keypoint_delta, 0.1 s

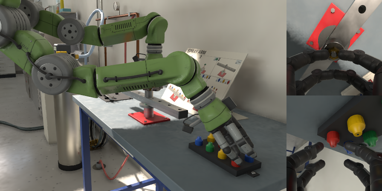R 247 274 566, 62 77 -18, 28 0 96, 35, tips 18 -25 146, 18 25 146, -18 26 147, -18 -26 147. L 42 214 970, -1 100 0, 44 0 90, 12, tips 19 13 130, 18 -15 130, -18 -6 129, -18 6 129. Base. Camera 328, 0 23 97, 100 -1 0

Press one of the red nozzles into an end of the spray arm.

R500500500t500500500i500500500m500500500r500500500 L501500499494500490504500512t499481486i500528478m500526478r500474478 B500500500
